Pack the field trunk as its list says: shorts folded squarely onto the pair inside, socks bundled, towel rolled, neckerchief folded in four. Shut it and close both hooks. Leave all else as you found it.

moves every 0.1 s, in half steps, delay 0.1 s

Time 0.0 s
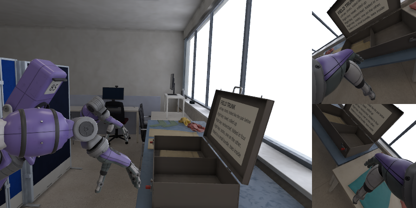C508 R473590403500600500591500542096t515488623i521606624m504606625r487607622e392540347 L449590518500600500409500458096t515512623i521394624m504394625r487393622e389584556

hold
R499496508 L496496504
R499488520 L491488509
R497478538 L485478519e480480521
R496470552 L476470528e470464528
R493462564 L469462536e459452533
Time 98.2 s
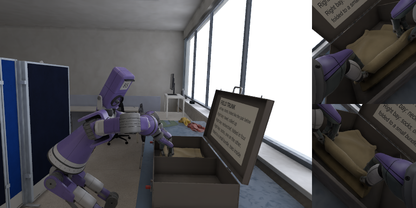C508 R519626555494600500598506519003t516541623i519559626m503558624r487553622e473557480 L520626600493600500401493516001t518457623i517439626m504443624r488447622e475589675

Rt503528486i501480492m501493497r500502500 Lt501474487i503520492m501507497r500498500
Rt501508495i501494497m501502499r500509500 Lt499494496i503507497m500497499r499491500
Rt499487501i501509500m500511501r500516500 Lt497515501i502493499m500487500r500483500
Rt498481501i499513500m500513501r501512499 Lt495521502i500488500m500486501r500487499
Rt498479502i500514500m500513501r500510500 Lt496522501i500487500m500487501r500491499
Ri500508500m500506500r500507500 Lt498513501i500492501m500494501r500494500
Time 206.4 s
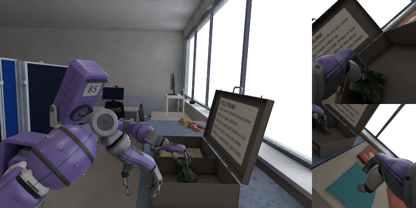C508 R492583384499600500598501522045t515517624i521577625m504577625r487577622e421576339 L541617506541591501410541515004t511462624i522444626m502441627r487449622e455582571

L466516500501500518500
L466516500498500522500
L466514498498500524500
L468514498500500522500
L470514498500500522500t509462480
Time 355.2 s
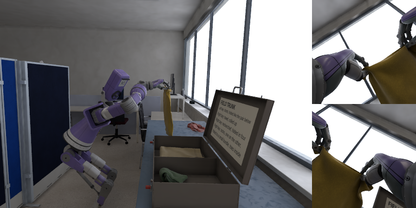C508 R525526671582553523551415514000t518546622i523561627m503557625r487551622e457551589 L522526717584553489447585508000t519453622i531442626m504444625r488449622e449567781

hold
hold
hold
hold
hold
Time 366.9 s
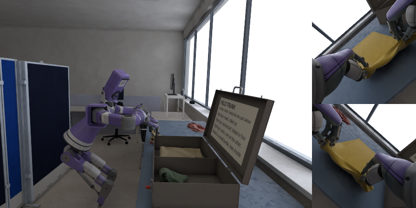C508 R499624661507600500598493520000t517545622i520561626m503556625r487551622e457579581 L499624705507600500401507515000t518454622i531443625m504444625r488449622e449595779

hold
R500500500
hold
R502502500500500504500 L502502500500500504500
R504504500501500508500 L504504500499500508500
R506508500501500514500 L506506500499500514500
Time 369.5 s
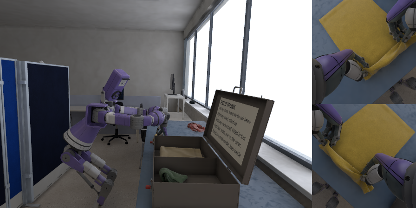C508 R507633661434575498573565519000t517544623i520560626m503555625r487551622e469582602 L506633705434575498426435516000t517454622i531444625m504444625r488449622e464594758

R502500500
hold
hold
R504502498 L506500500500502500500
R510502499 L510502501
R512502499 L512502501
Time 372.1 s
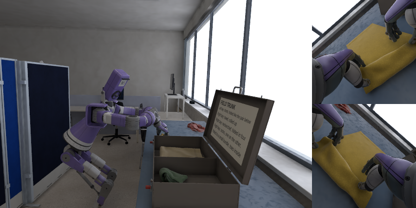C508 R517632662493600500598507519034t515523624i521571625m504571625r487572622e463581589 L516632704493600500401493515043t515480624i520421625m504421625r488426622e455596771

L500500500i500503500m501501501
Lm500502501
Li500504500m500502500
Lm500502500
Li500503500m500502500
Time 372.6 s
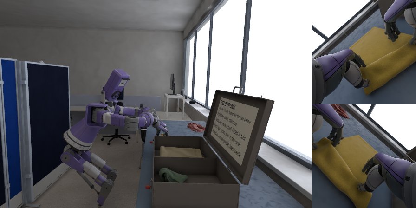C508 R517632662500600500598500519039t515520624i521574625m504574625r487575622e462582588 L516632704500600501401499515042t515480624i521424625m504424625r488425622e454597772

hold
Lt500502500i499500500m500499500r500498500
L502504500i499499500m500498500
L502508500498500498500t500503500i499498500m500497500r500498500
L502510500
L502508500t500503500i500497500m500496500r500498500
L502506498500500496500i500496500m500495500r500497500
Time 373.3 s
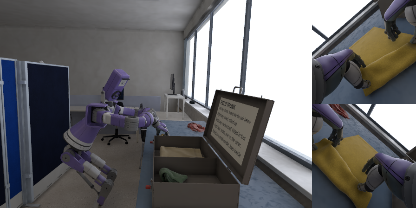C508 R517631662500600500598500519039t515520624i521574625m504574625r487575622e462582588 L516633704501600500401501515045t515483624i521423625m504423625r488423622e454598773

L502502498501500490500t500502500
L502498500501500486500t501504500i500495500m501494500r500496500
L502496500501500484500
L504496500499500486500t500505500i500494500m501494499r500495500
L504496498499500486500t500503500r500497500e495498508
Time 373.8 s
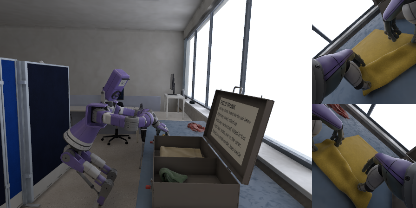C508 R517631662500600500598500519039t515520624i521574625m504574625r487575622e462582588 L517633704510600500402509515056t515487624i521417625m504416625r487418622e453599774

L502494498501500486500t500505500i500494500m500494500r500495500
L502494498501500486500r500497500
L502494500501500486500t500506500i499494500m500494500r500495500
L502496500501500486500t500506500
L500498500
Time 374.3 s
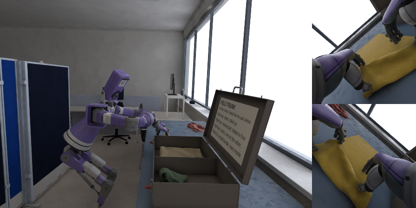C508 R517631662500600500598500519039t515520624i521574625m504574625r487575622e462582588 L519631704522597500404522515068t515493624i521409625m504409625r487412622e451600775

Lt500504500m500499500
Lt500499500i500499500r500502500
Lt500491500i500504500m500502500
Lt501483499i500509500m500505500
Lt501478498i500513500m500508500r500501500
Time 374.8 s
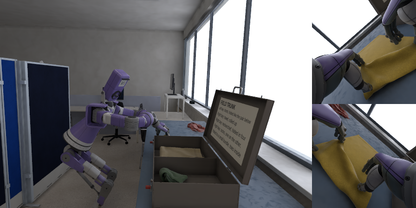C508 R517631662500600500598500519039t515520624i521574625m504574625r487575622e462582588 L519631704526597501404525515068t515491624i521409625m504408625r487412622e451600776

Lt501485498m500507500r500504500
Lt499509501i500502500
Lt499520502i500492500m500497501r500497500
Lt499519501
Lm500496500
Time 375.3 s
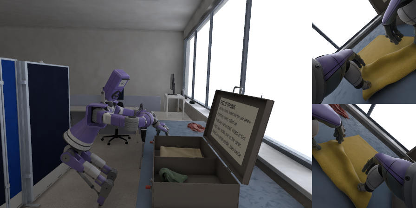C508 R517631662500600500598500519039t515520624i521574625m504574625r487575622e462582588 L519631704526597501404525515061t515490625i521414626m504414625r487413622e451600776

hold
hold
R500496500t500495500i500505500m500505500r500504500 L500494500t500505500i500496500m500495500r500496500
R500490500r500505500 L500488500
R500482500 L500482500
R498478500e500482500 L500480500t500502500i500498500m500498500r500498500
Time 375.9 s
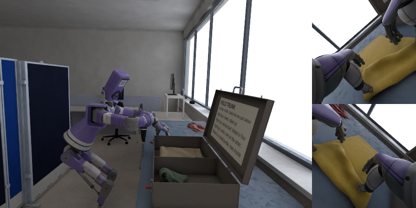C508 R517631662500600500598500519046t515516624i521577625m504578625r487578622e462581588 L519630704526597501404525515076t515499624i521408626m504408625r487407622e451600776

R496476502t500494500i500506500m500506500r500506500 L496478496498500502500t500506500i500493500m500494500r500493500
R492476501502500498500t500489500i500511500m500511500r500511500 L494476494496498502500r500494500
R486482501508504497500t500488500i500512500m500512500r500512500 L493480491491498507500
R482486499512506495500 L491486489487496513500
R480490499514506495500 L489488485483494515500
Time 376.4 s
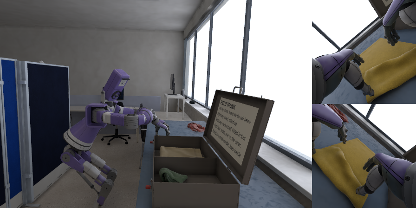C508 R515625663501600503598498518068t515506625i521588625m504589625r487589622e461578586 L518624702523597498404523514090t515505624i521400626m504401625r487401622e452598775

R480490501515506493500 L485490483483494515500
R480490501514506495500 L487492485485496513500
R482492501512504495500 L489494487487498511500
R488496499508504497500 L493496491491498509500
R492498499504502498500 L494496494496498506500
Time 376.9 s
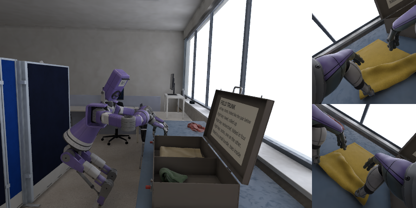C508 R510622663507599515599491512075t515502624i521592625m504592625r487592622e457580581 L514622698512598485401513507090t515506624i521400626m504401625r487400622e453598774

R496498500 L498498498498498502500
R498498500502500500500
hold
hold
R500508500t500499500i500501500m500501500 L506504500500502504500t500502500i500499500m500498500r500498500
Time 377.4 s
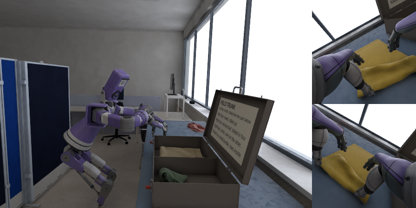C508 R509621663508598518599490511075t515502624i521592625m504592625r487592622e456581580 L513622697509598483401510506090t515506624i521400626m504401625r487400622e453598774

R500516500r501501500 L514506501499502508500t500503500i500498500m500497500r500497500
R500518500i500501500 L518508501499500508500i500498500m500497500r500497500
R500516500t500499500i500502500m500501500r500502500 L518508501499500508500t500502500i500498500m500497500r500497500
R500516500 L518508501499500508500t500502499i500498499
R500516500t500499500m500502500r500502500 L520506501499500508500t501502499i500498499m500497500r500497500
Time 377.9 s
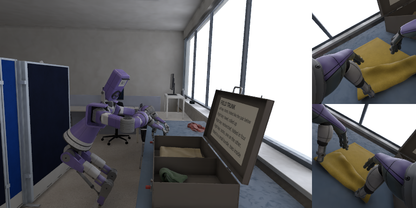C508 R509625663508598518599490511077t515501624i521593625m504593625r488593622e456583580 L516623698504598482400505506096t515509624i521398625m504398625r487397622e455597772

R500516500e502502504 L520508501499500508500t501502500i500496499m500497500
R500518500e502502504 L518508499499500508500
R500518500 L510512499501500508500t500501500r500499500
R500518500 L506514500501500510500
R500518500 L504518500499500510500e504496494
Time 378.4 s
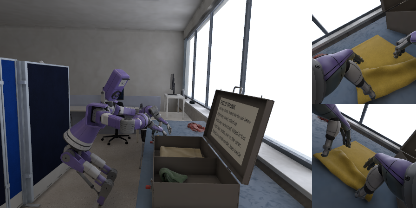C508 R509629663508598518599490511080t515500624i521594625m504594625r488595622e456584580 L520626698496598482400497507096t516511623i521396625m504394625r487394622e457597769

R500518500500500502500 L502516500499500510500
R500518500 L502518502499500510500
R500518500 L502518500499500512500
R500518500 L502518500499498512500
R500518500t500502500i500498500m500498500r500498500 L500516500501500510500
